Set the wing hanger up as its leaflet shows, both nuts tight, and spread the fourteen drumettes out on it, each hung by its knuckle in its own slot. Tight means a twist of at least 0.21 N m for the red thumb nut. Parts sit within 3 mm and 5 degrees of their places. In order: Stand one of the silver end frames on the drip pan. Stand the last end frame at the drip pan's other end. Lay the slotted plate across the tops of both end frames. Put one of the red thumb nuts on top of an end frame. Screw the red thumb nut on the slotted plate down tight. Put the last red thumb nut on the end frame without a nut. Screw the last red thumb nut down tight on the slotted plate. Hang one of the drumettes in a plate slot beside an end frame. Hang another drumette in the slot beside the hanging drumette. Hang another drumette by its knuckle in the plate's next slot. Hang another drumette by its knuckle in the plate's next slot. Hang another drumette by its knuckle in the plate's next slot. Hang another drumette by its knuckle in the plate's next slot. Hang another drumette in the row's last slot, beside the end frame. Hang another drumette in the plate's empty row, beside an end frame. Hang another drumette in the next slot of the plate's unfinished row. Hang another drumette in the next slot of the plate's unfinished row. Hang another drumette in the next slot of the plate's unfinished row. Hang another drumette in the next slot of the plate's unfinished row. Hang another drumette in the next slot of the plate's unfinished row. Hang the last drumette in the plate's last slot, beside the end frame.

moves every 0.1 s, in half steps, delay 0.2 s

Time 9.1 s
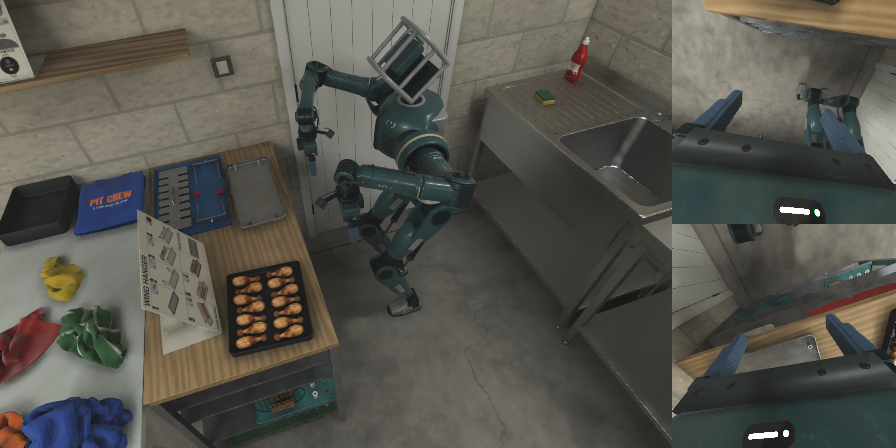C547 R464742554501600500518500402110e471685629 L499727457501600500483500599110e571681442

hold
B501499503
B503497509
B505495519
B508493528
B511490537
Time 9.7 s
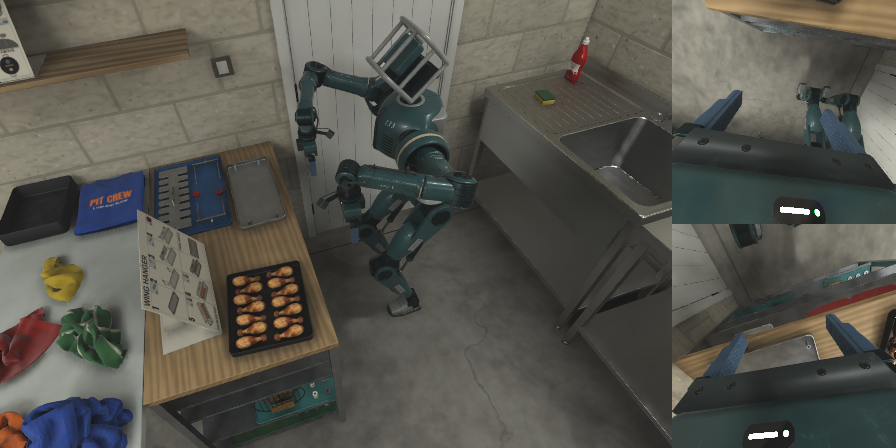C547 R463742551501600500522500402110e468685627 L501727456501600500479500598110e574681443

B514488546
B516486554
B519484561
B520483566
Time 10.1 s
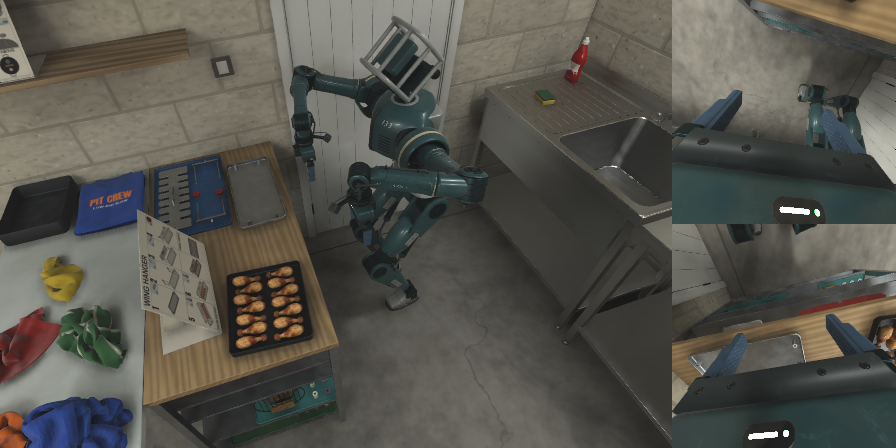C547 R461742542501600500534500406110e455685617 L510727452501600500467500595110e584681449

B522482572
B523481576
B524480579
B525479581
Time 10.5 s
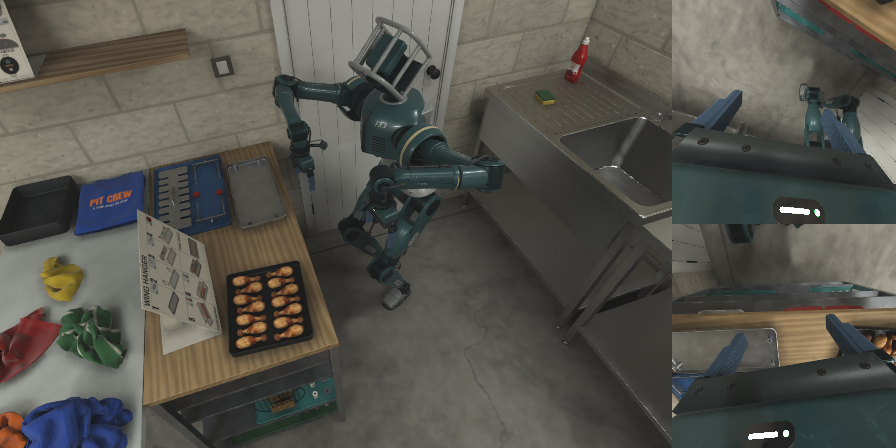C547 R459742526501600500553500415110e437685598 L526727448501600500448500586110e599681461

B525479582
B525479582
B525480580
B524481578
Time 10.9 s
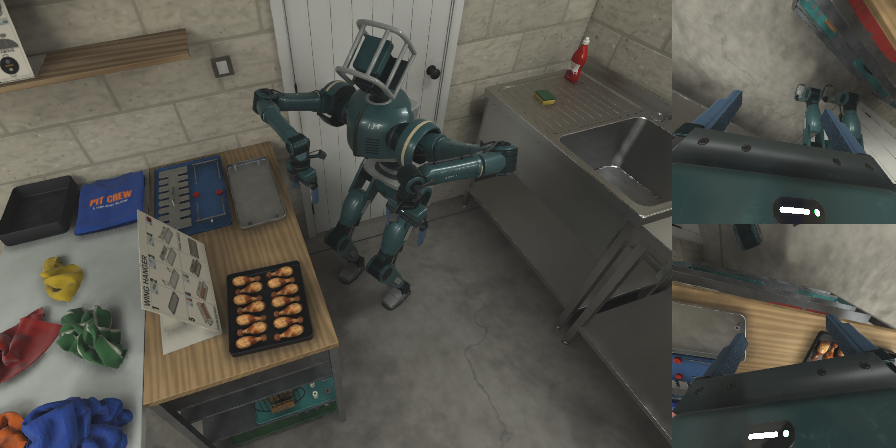C547 R461742508501600500572500430110e422685572 L545727449501600500429500570110e613681479

B523482574
B521482570
B519483564
B517485557
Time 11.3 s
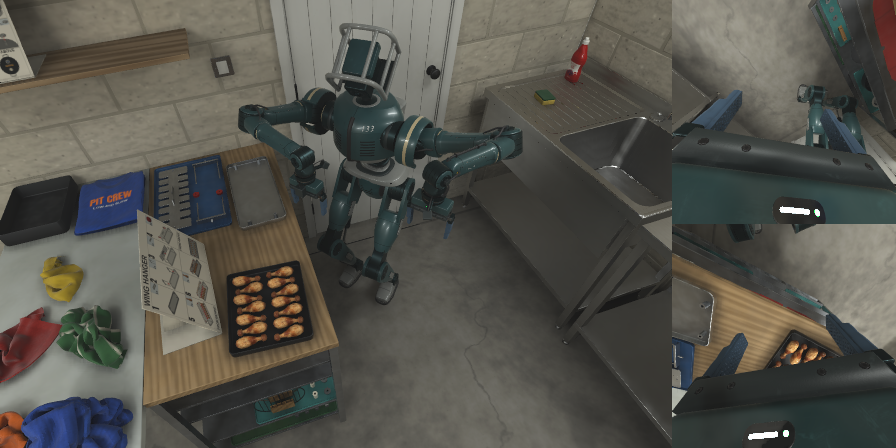C547 R466742491501600500586500448110e414685546 L562727452500600501415500553110e621681497

B515487550
B513489542
B510491533
B507494524
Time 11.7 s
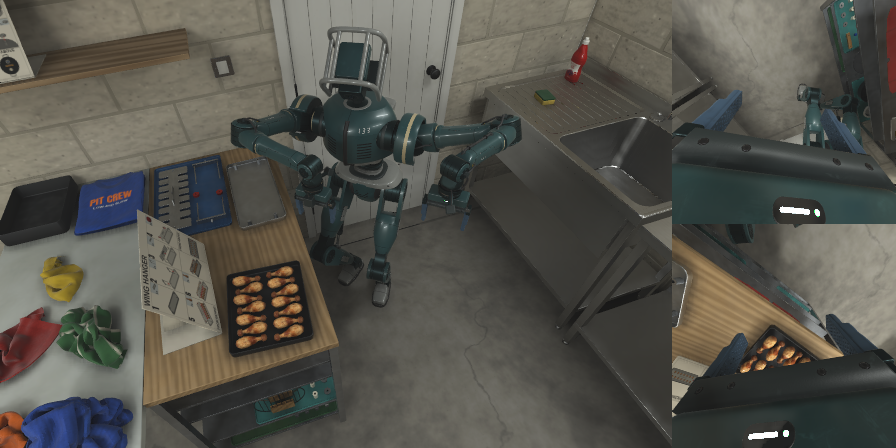C547 R472742481500600500593500462110e413685527 L572727457500600501408500539110e624681511

B504496515
hold
hold
R496500502500502500460 B500500500
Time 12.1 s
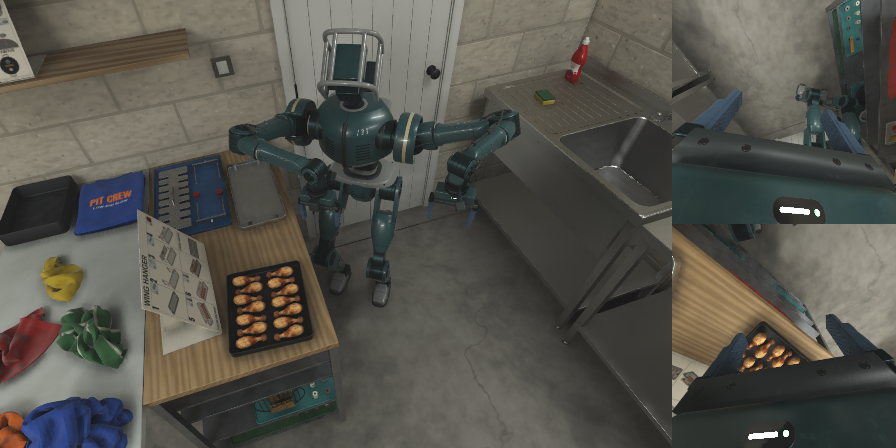C547 R475742478500600500594500467110e413685521 L576727459500600501406500534110e625681515

R486504507496508500460
R470508516490514503460
R452512525488520504460
R437516530487524505460
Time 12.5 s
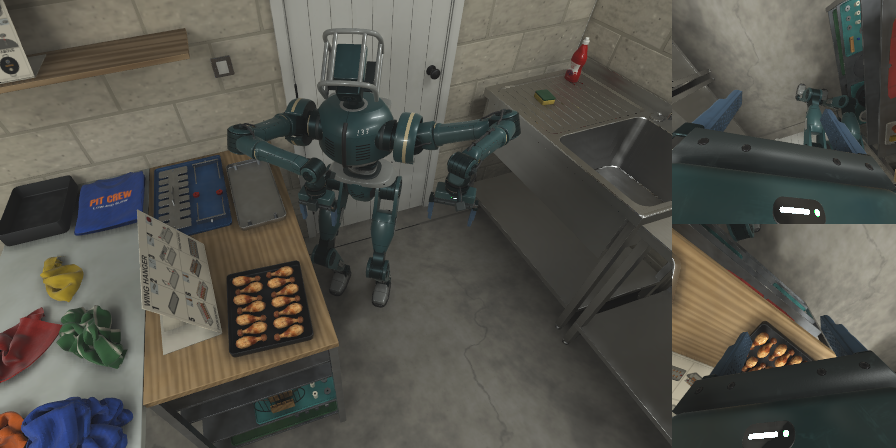C547 R471743480500600497592499462087e409685523 L576727459501600501406500534110e625681515

R422522536487526505460
R408524540487526505460
R396524547488528506500e428508582
R390526548490528507500e433512588
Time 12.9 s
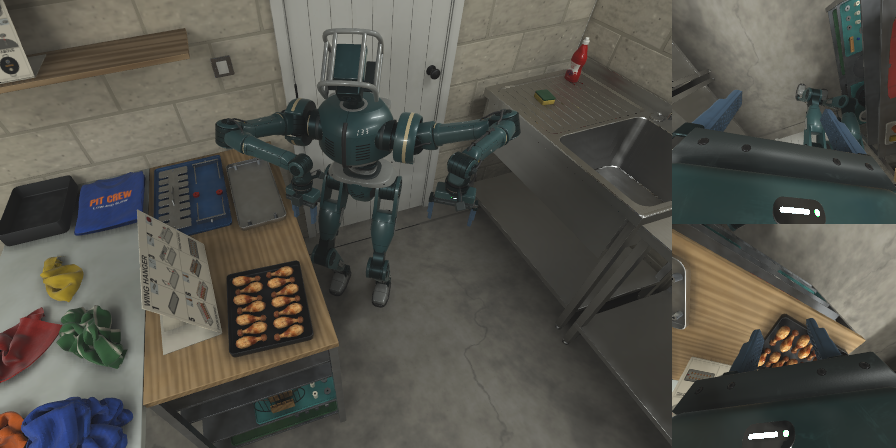C547 R455747487495599487584497445051e395686535 L576727459500600501406500534110e625681515

R388528549492526506500e437522595
R388530549494524505500e442530602
R386528550494524505500e451534606
R386528550494522505500e462538610
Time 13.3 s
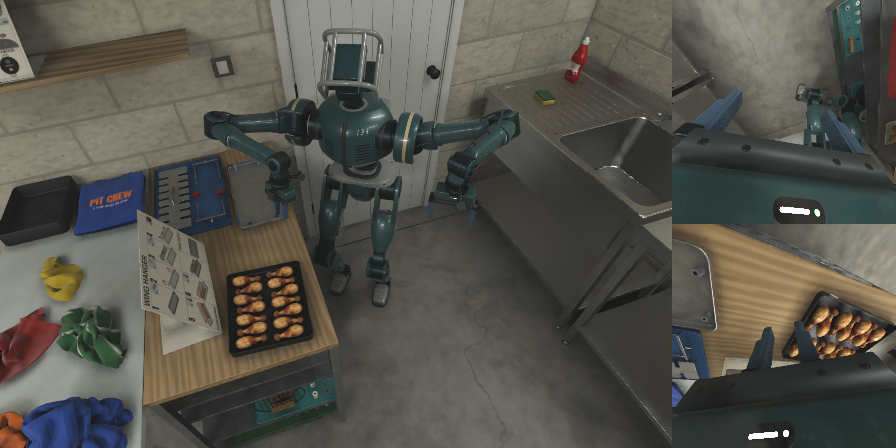C547 R431753498488598482571496430029e381690556 L576727459500600501406500534110e625681515

R386528550496522506500
R385528548496522506500
R387528547496520506500
R388530549496520506500
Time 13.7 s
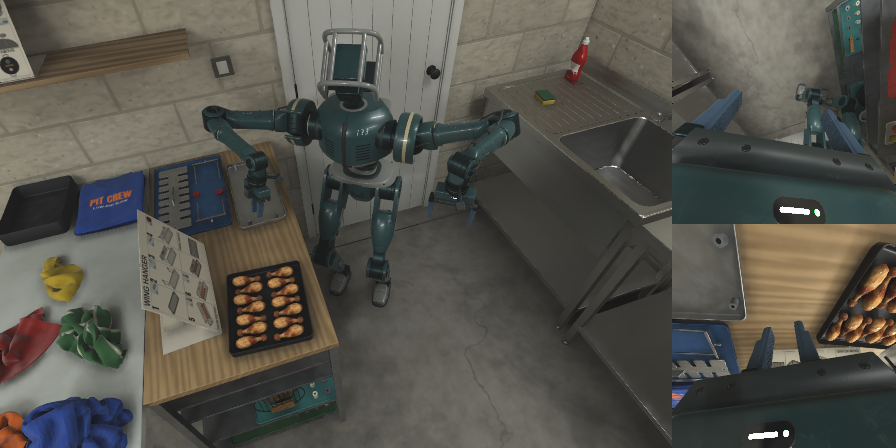C547 R407759508481596481559495420029e374699580 L576727459500600501406500534110e625681515

R387528547497520504500
R385528548497520504500
R386528550498520505500
R390528548498520505500
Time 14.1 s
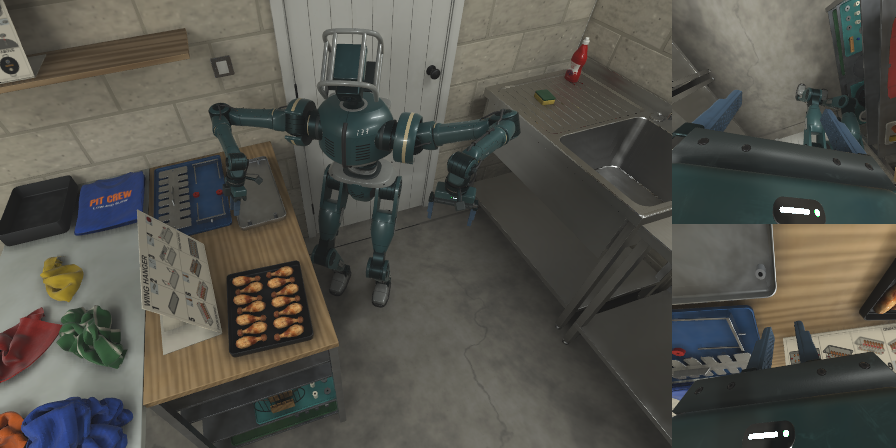C547 R382766518476595481547495412029e376709601 L576727459500600501406500534110e625681515

R398526541498516505500
R406522537497514504500
R421518534497514504500
R436516528499512503500e508510516
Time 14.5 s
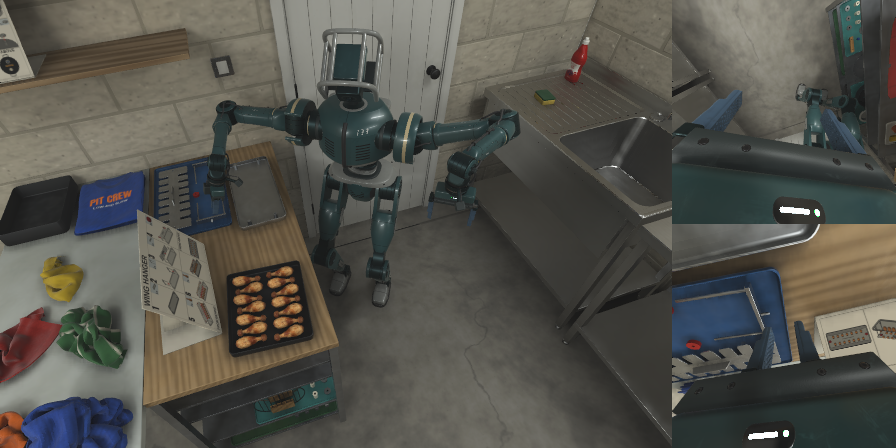C547 R360771527471594483536494407029e379712611 L576727459501600501406500534110e625681515

R452512520499508503500e506512508
R466508513499506503500
R481504507
hold
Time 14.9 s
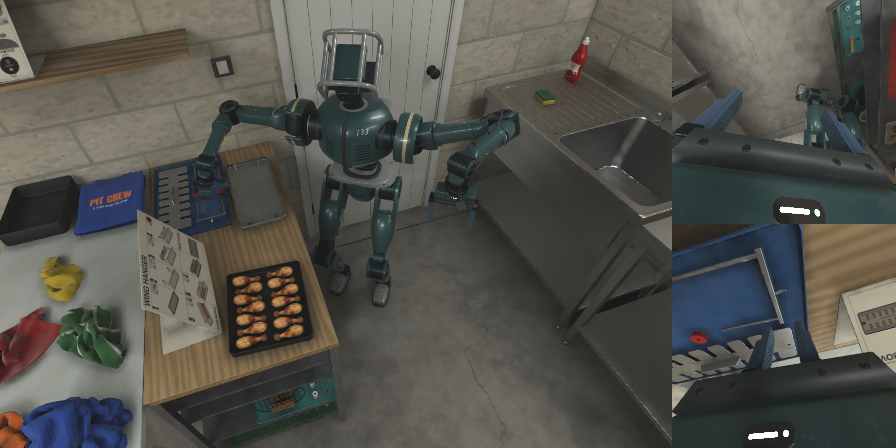C547 R349774532468593484529494405029e380714614 L576727459501600501406500534110e625681515

hold
hold
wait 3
R499518498
R496536497
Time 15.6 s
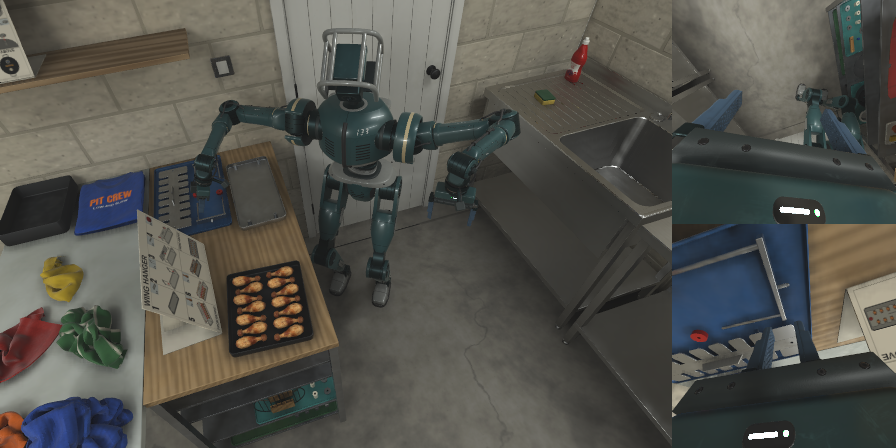C547 R348774533468593485529494404029e380714614 L576727459501600501406500534110e625681515

R496550497502498499500
R496554497
R497552499
R499542498
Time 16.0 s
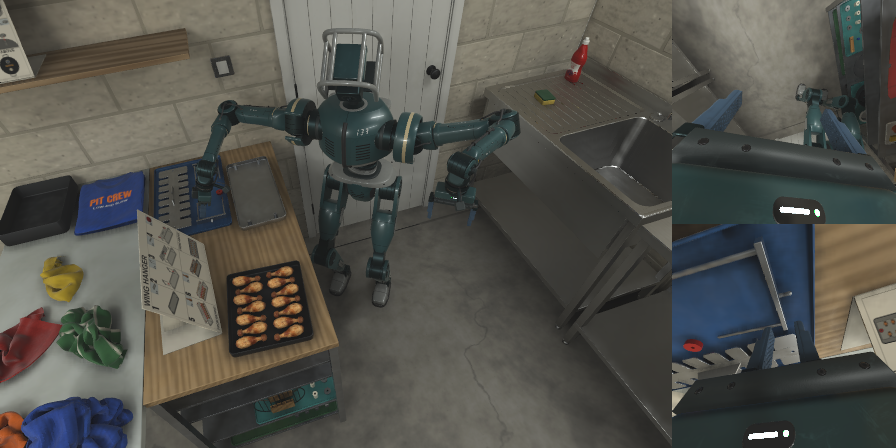C547 R347784532468594485530495405029e379713612 L576727459501600501406500534110e625681515

R500532500
R500522500
R501512502
hold
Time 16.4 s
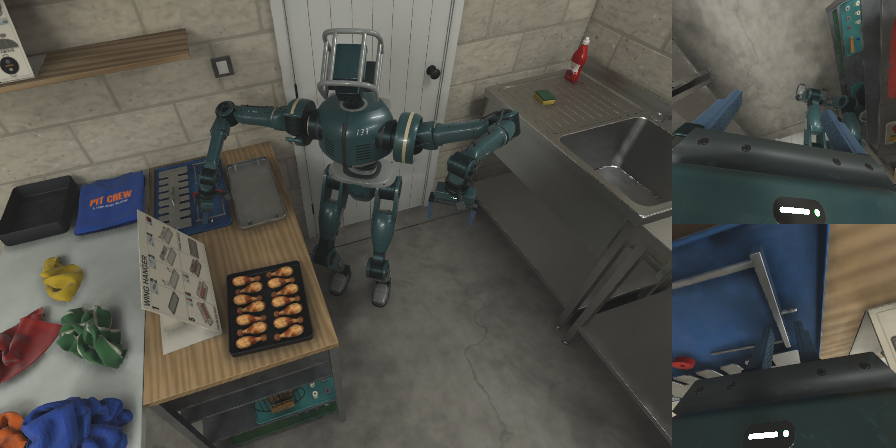C547 R347791532468594485530495405029e378713609 L576727459501600501406500534110e625681515

R500500500
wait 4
R500500500499500498470
hold
R500500500500500500500
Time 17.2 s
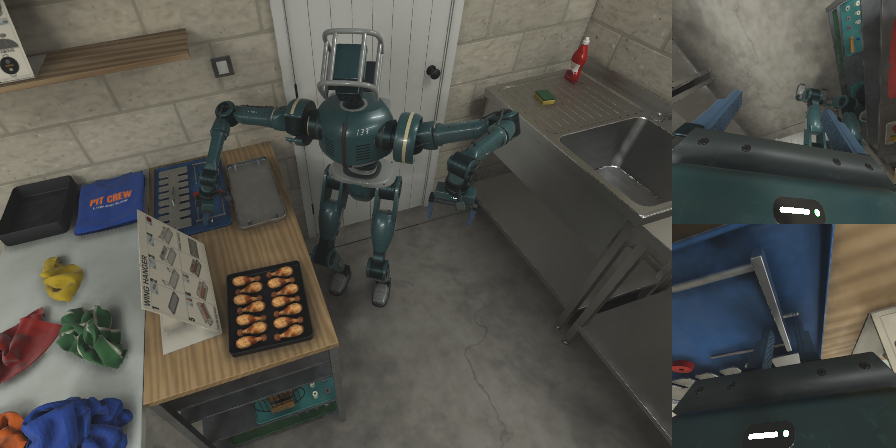C547 R347792532468594485530495405028e378713609 L576727459501600501406500534110e625681515

hold
R500500500
hold
R500490500
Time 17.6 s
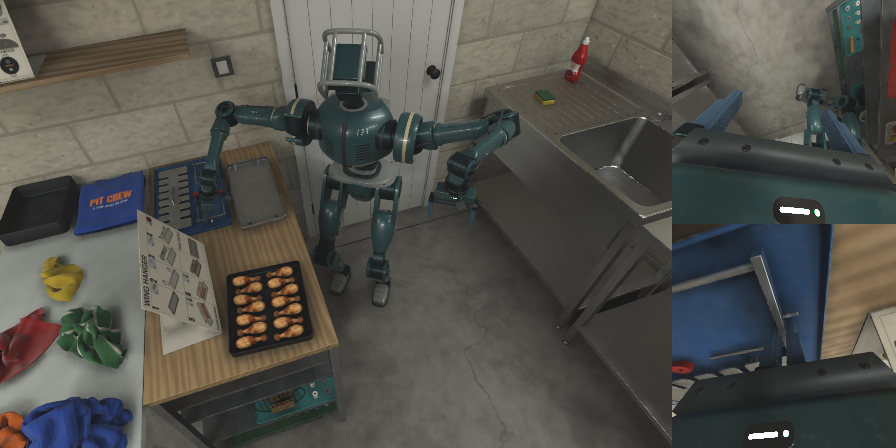C547 R347792532469594485530495405007e378713609 L576727459501600501406500534110e625681515

R500470500
R499448503500502500500
R499430507498506501500
R498426521496516500500
R497432542490532498500
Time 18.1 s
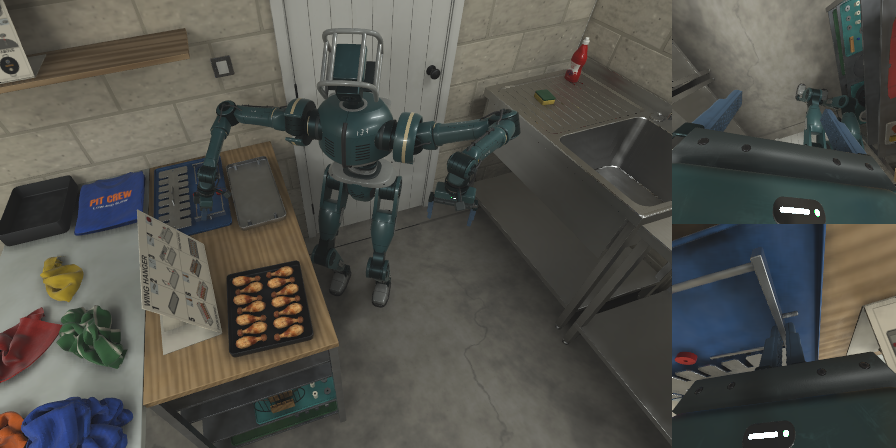C547 R347784533468594485529495404007e380713613 L576727459501600501406500534110e625681515

R494444559487546497500
R494454566487552500500
R494460568485554501500
R494462568485554501500e534528545
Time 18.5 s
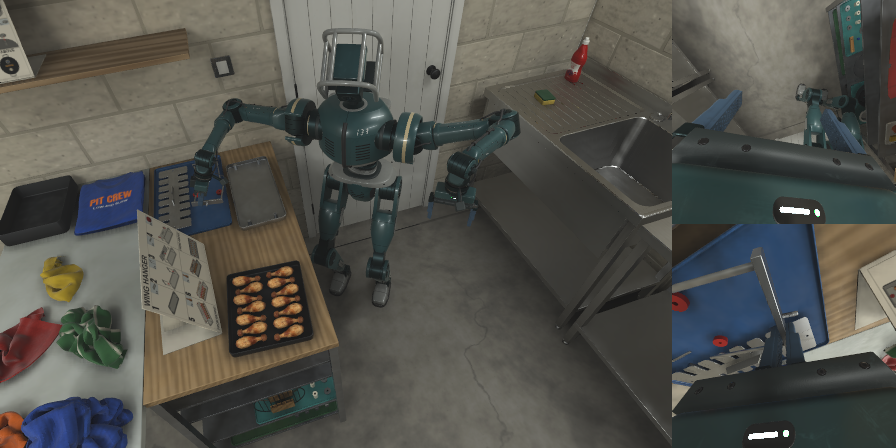C547 R346770542465593487503487401007e385717624 L576727460501600501406500534110e625681515

R494464566484554504500
R495466565485554506500
R499466564486554507500
R500468561485554510500e531520529
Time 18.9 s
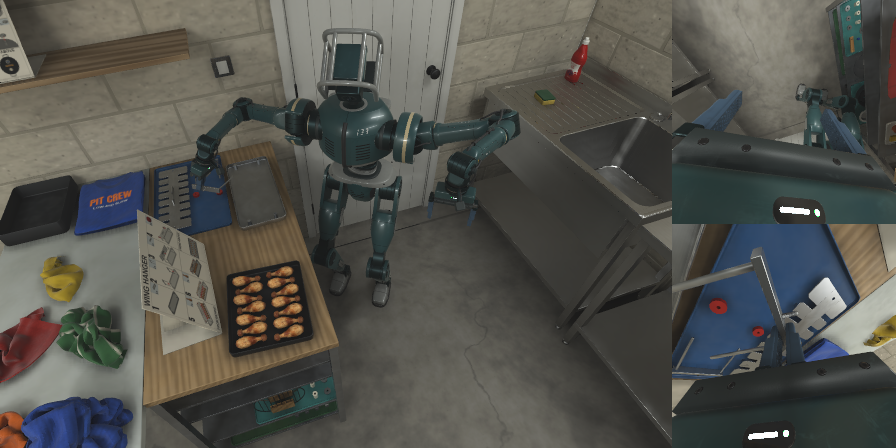C547 R345762557459591491465475410007e393722633 L576727459501600501406500534110e625681515

R500470561486554512500e529520526
R502470560486554512500e527518522
R504472556488554515500e523512519
R506474555489554517500e522508516
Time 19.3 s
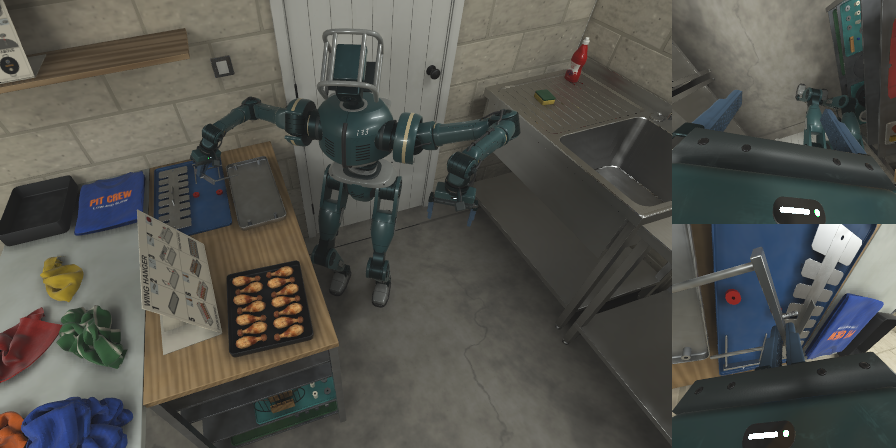C547 R345756570450587499435462434007e400726639 L576727460501600501406500534110e625681515

R508476554489552519500e519484519
R508476554490552521500e517458525
R510478551493552522500e510446520
R513478547496552522500e505438513
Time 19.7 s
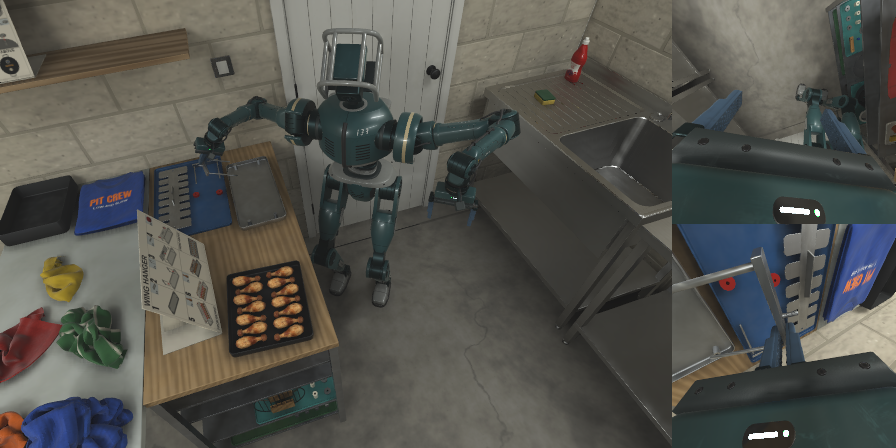C547 R346750582441580514421448467007e404723644 L576727460501600501406500534110e625681515

R517482545497552524500e499440503
R518484545499552525500e495436498 Le500496500
R522488543502552526500e486434491
R525488539505550527500e480436479
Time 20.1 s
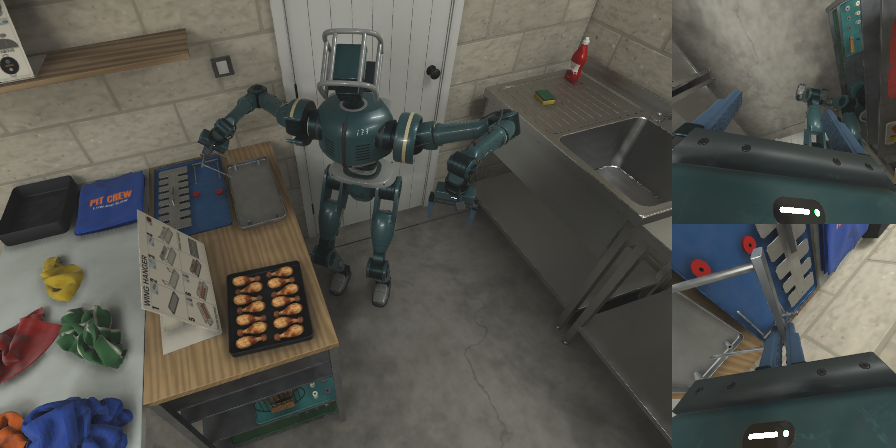C547 R349746592437570535425433500007e404709645 L576727459501600501406500534110e625680515

R524488533507546526500e475446473
R525494527506540521500e474456466
R523496522507536519500e473440460
R523496519509534518500e473422447
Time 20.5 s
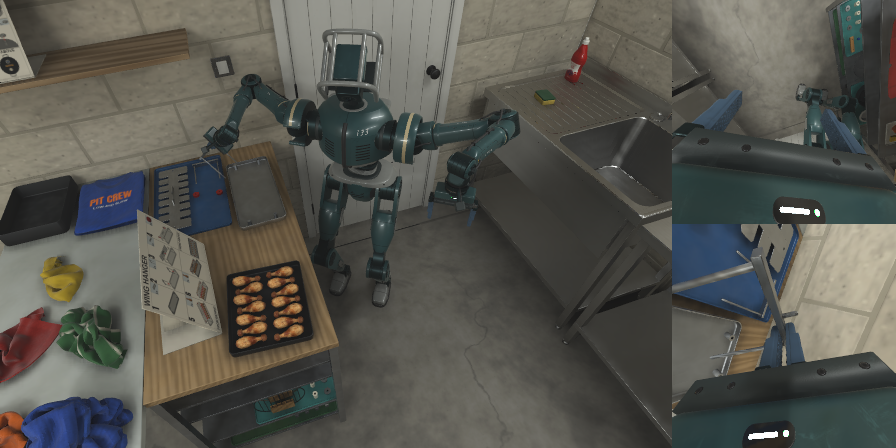C547 R354744600442556559443420520007e399698640 L576727459501600501406500534110e625681515

R524496517509532518500e473422435
R525500514511530517500e472434433
R527502513512530519500e471446427
R531502513514532518500e472454420
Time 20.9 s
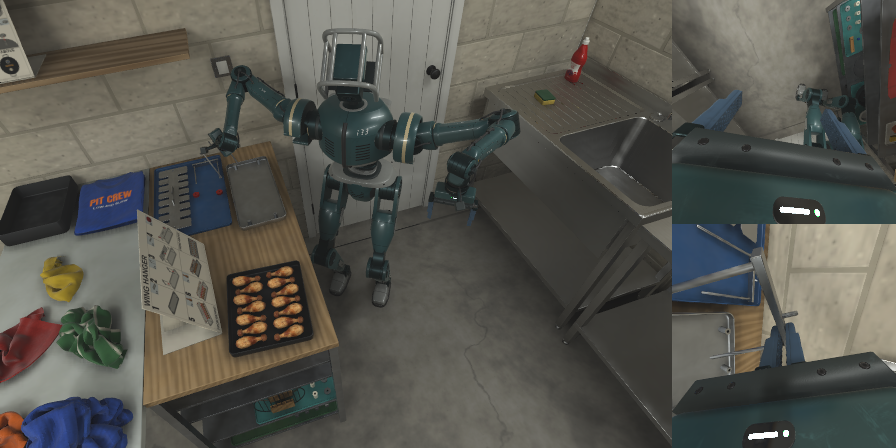C547 R359744605452545575460412527007e394682627 L576727459501600501406500534110e625681515

R533502512515534517500e473464417
R536504509520536517500e470476414
R541508506522536516500e469494408
R545510504523536515500e470504412
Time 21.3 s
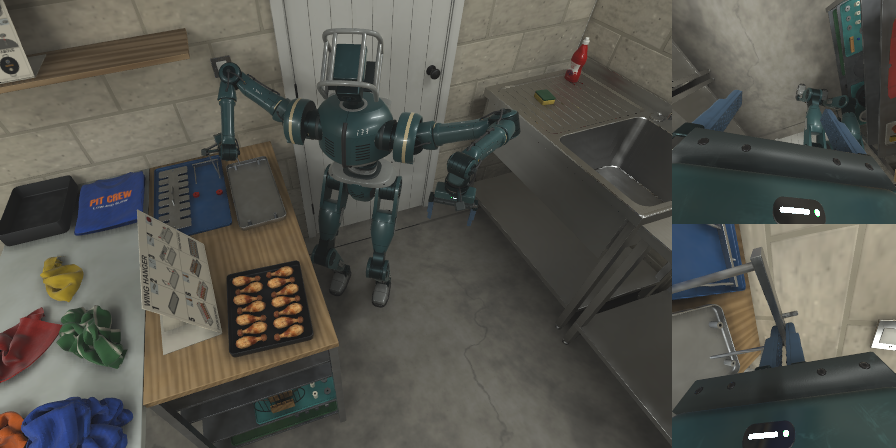C547 R366744608468530590478405524007e387675609 L576727459501600501406500534110e625681515

R546512501523534515500e474514419
R542512499523530513500e478520430
R535510498519526511500e483522446
R528508497515522508500e488518459
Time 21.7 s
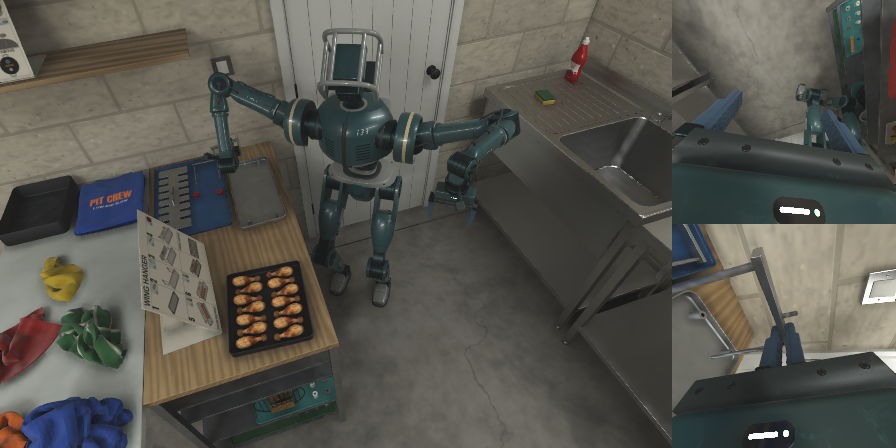C547 R375747608490511599494401511007e381677592 L576727459501600501406500534110e625681515

R521506498512516505500e493514472
R513502500506508504500e496508484
R506500499
hold
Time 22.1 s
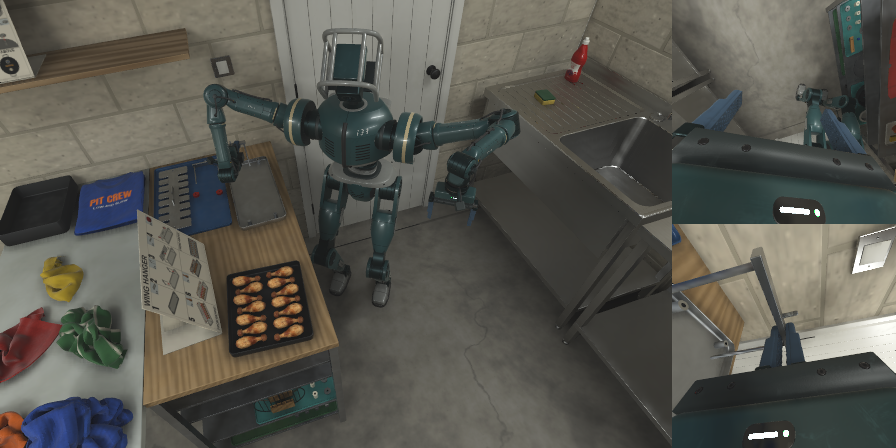C547 R381749608504500600500400500007e380681586 L576727459501600501406500534110e625681515

hold
hold
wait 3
R505500518e505490488
R509502536e510478475
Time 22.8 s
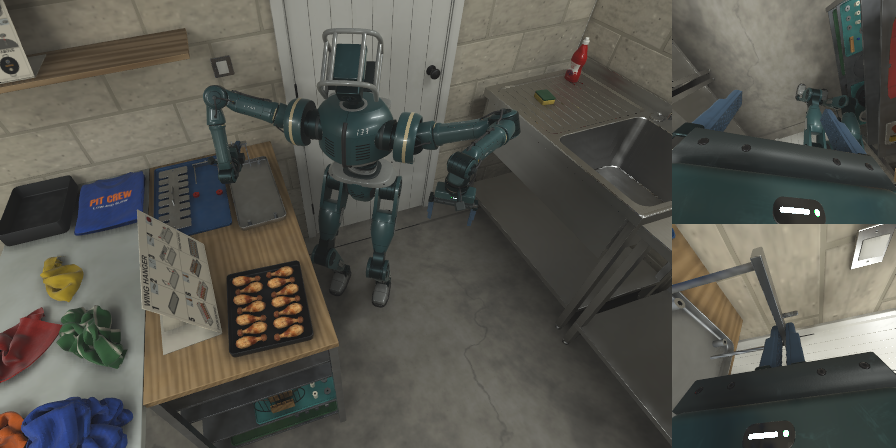C547 R381749608504500600500400500007e379681586 L576727459501600501406500534110e625681515

R512502550502500499500e511476465
R514502554e512478458
R512504550e510484463
R511504544e506494481
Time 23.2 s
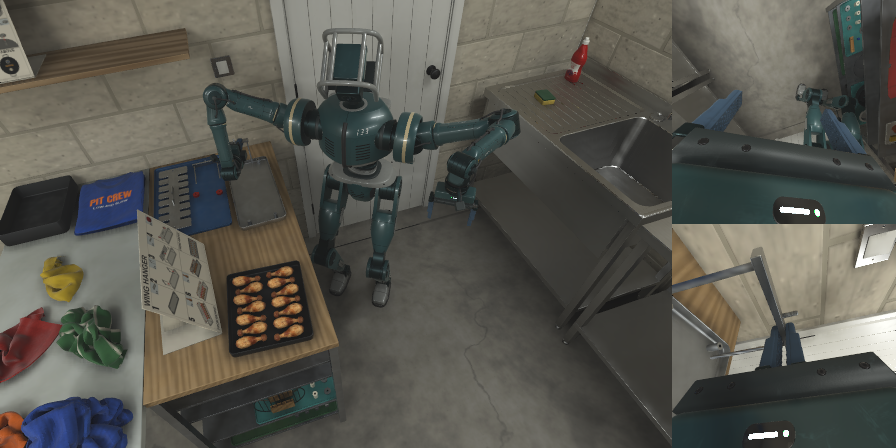C547 R383749616504499600499400499007e382676579 L576727459501600501406500534110e625680515

R508508534
R508514525
R505518513
R502516504
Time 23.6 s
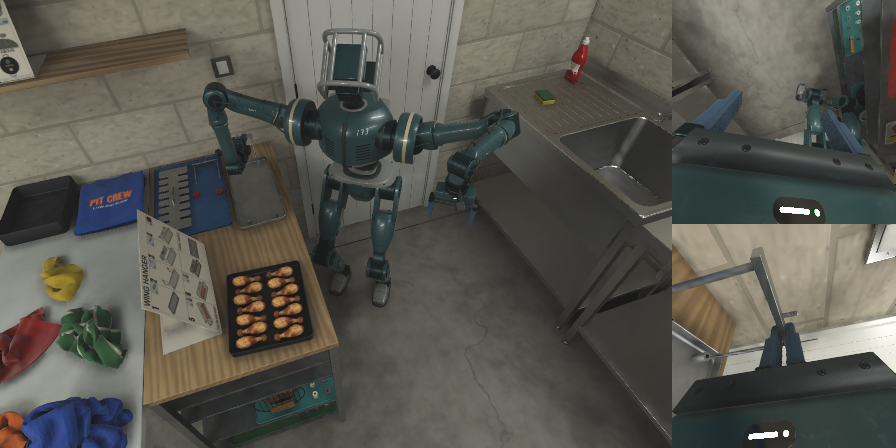C547 R385751624504500600499400500007e382676577 L576727460501600501406500534110e625681515

R499514498
R500510500
R500506500
hold
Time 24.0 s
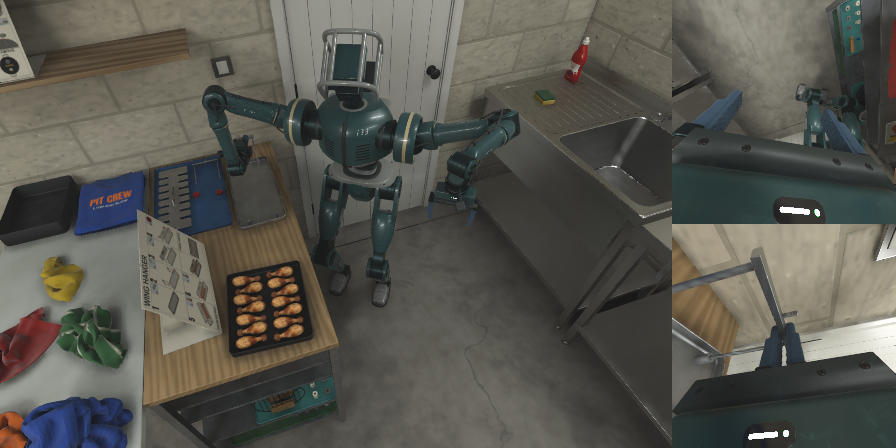C547 R386754626504500600499400500007e380680578 L576727459501600501406500534110e625681515

R500500500501500502500
hold
hold
R499512503497500499500
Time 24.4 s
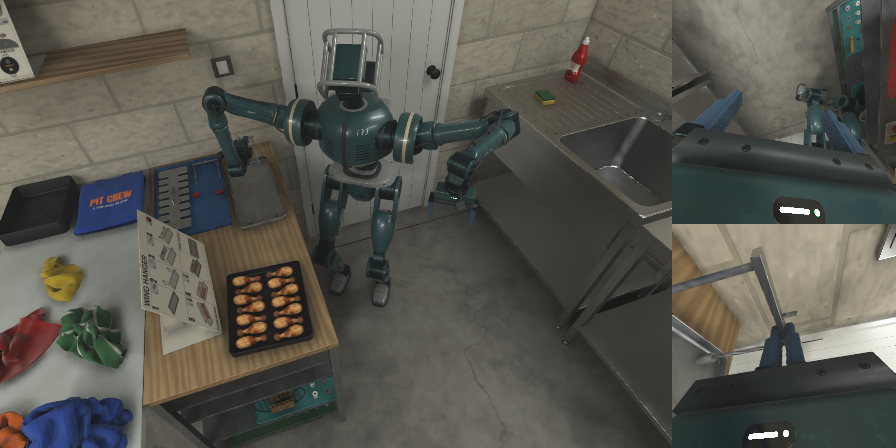C547 R386755626504499600500400499007e380680578 L576727459501600501406500534110e625681515

R496526506494500496500
R496526509491500496500
R497516511490500498523
R499508507493500499500
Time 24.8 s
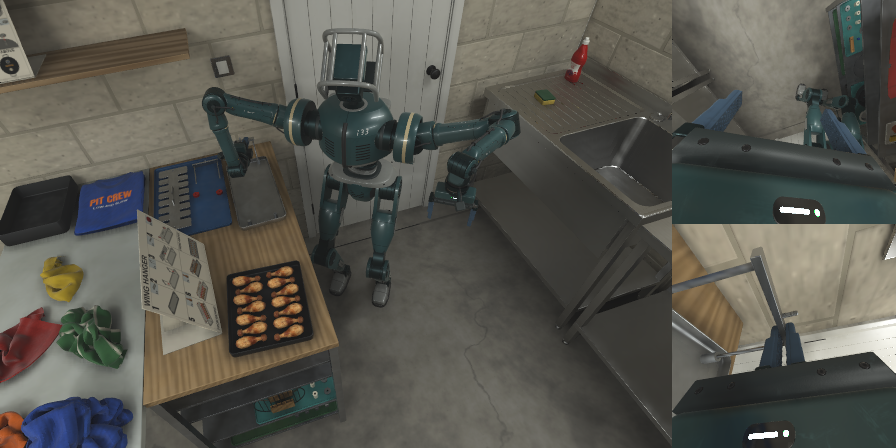C547 R385758626504502600498400502007e379682580 L576727459501600501406500534110e625681515

hold
hold
hold
hold
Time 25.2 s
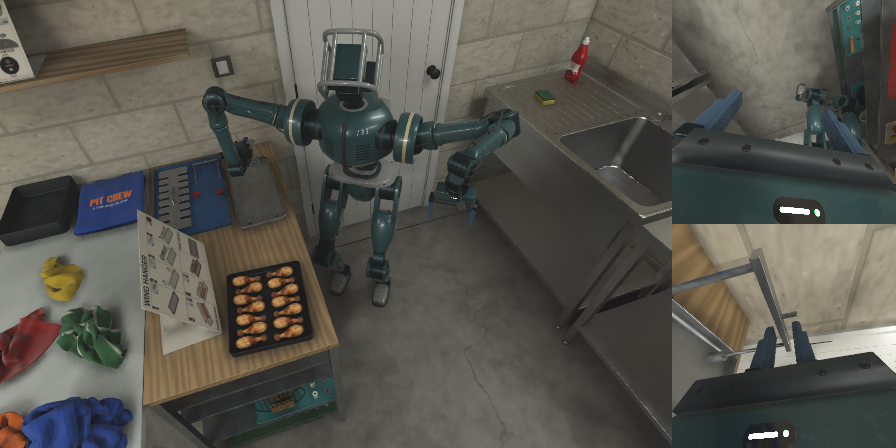C547 R385760628504506600497400507030e379681581 L576727459501600501406500534110e625681515

R500498496
R500496482
R500494464
R498484447
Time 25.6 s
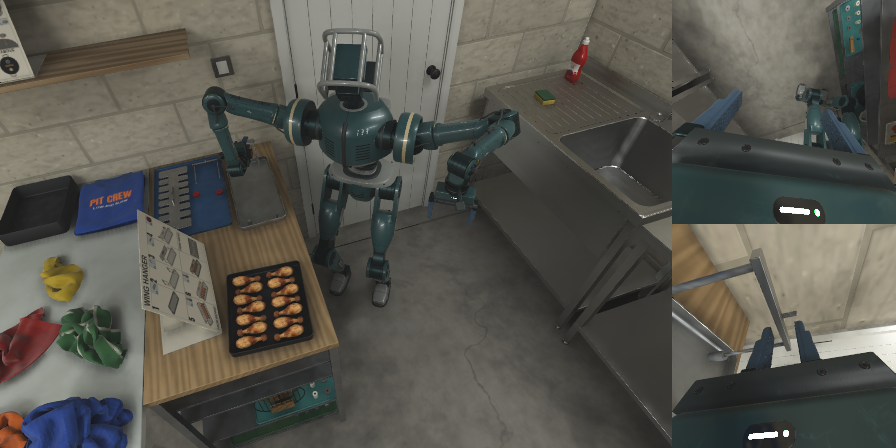C547 R385759626505506600497400507030e379681580 L576727460501600501406500534110e625681515

R496470439
R492442446496500500500
R483426459489498501500
R464452478474496502500
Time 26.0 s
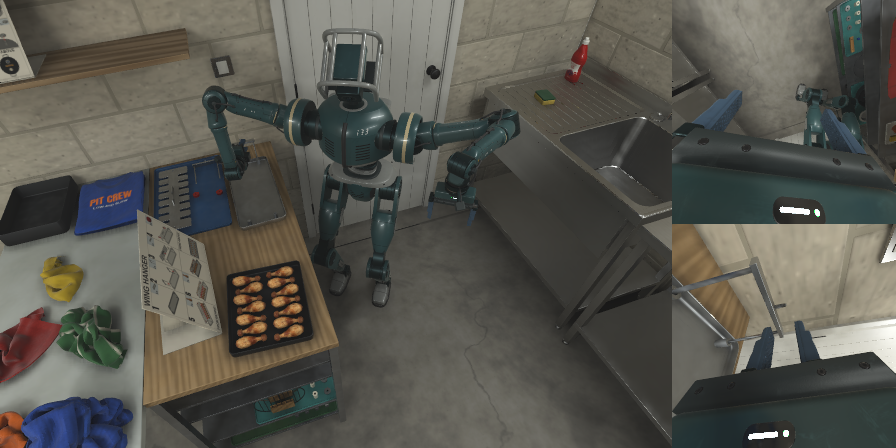C547 R384753614504508600497400508030e382675578 L576727459501600501406500534110e625681515

R444496491460494500500
R430524500453494500500
R429532503450492499500
R433534505450490499500
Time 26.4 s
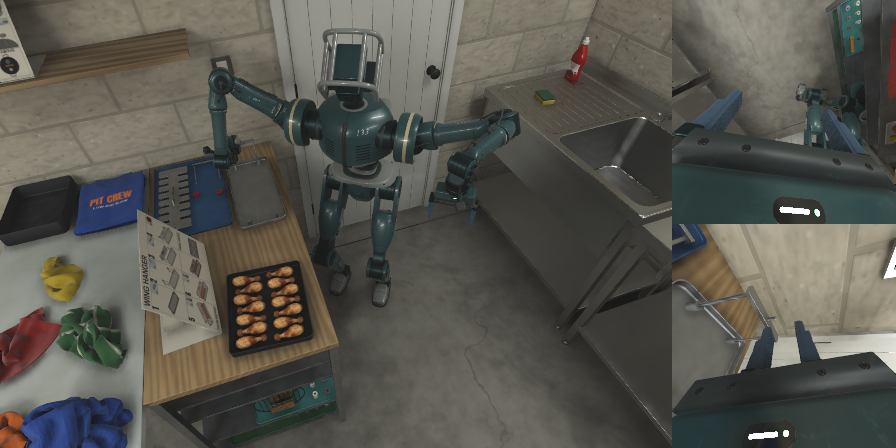C547 R373749611501534594497406534030e390662586 L576727459501600501406500534110e625681515

R435536509450490499500
R435538513450490499500
R437538517450490499500
R439536522451490496500
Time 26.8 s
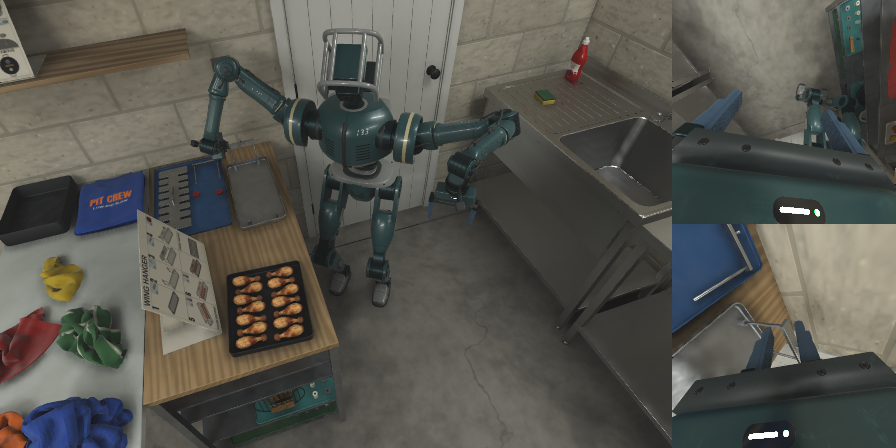C547 R359757613496566575493425566030e395659600 L576727459501600501406500534110e625681515

R441536526450488494500
R442538532450488494500
R445540537452486493500
R451538541456486493500
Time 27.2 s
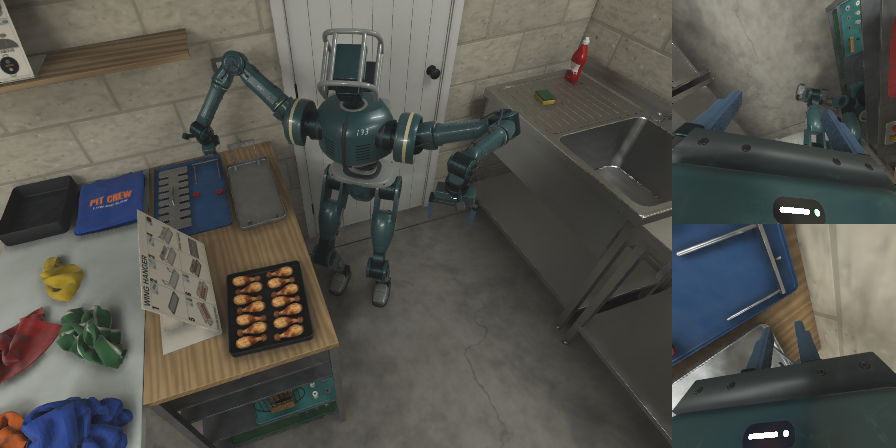C547 R346765619494589545485454588030e398663616 L576727459500600501406500534110e625681515

R458534542461488493500
R467526541467490492500
R474522536472490494500
R481518528480492497500
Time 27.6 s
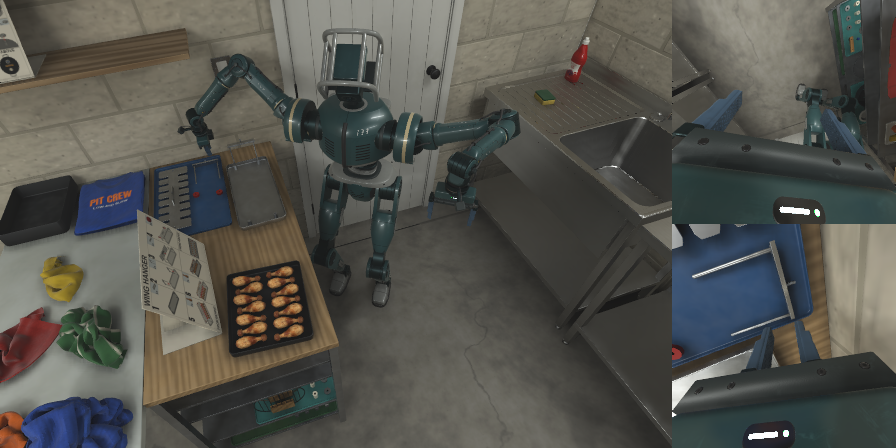C547 R337772627497599517475483595030e399675629 L576727460500600501406500534110e625681515

R486512521487494497500
R492506511493496499500
R497502504497498499500
hold
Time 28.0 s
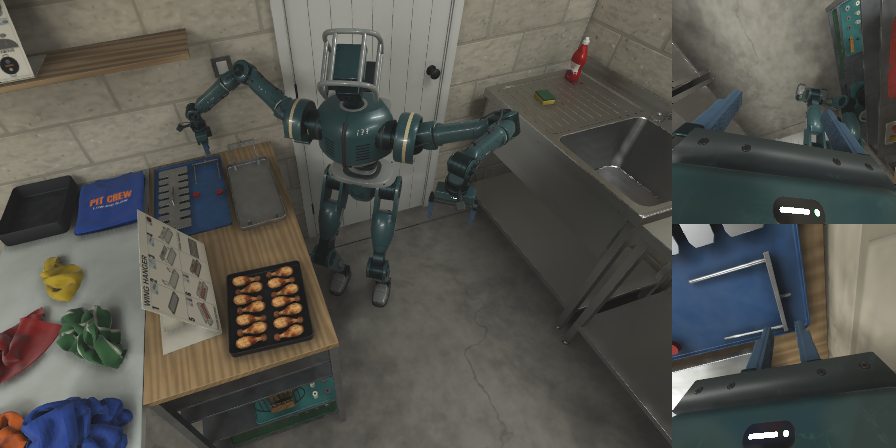C547 R333775632498600505471495595030e399682634 L576727459501600501406500534110e625681515

hold
hold
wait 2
R500518500
R499538498
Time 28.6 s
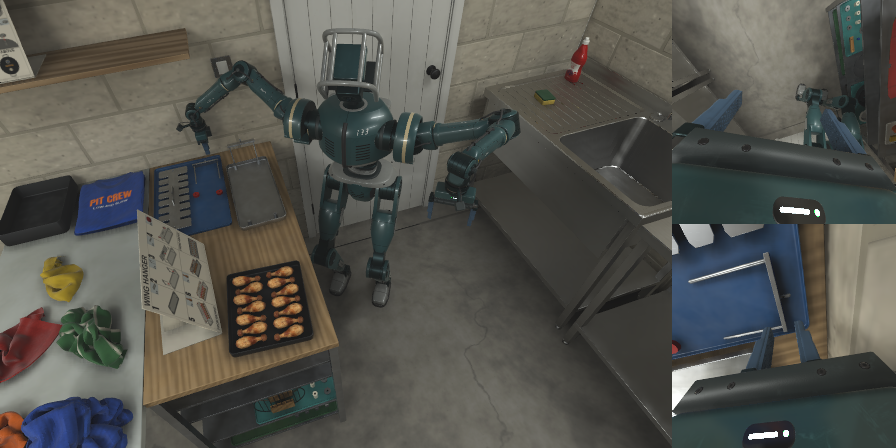C547 R333775632498600505470495595030e399682634 L576727459501600501406500534110e625681515

R499552498
R499554498
R500550500
R499542498
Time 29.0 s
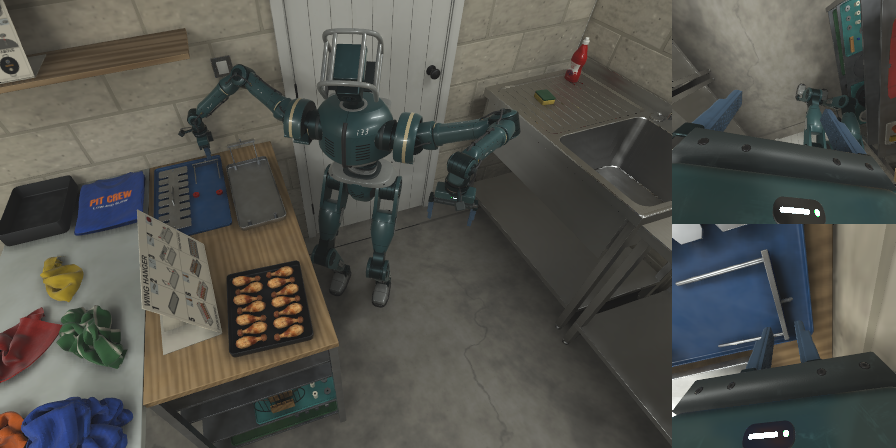C547 R333785632499600505470495595030e396687632 L576727459501600501406500534110e625681515

R499532498
R500522500
R501512502
hold
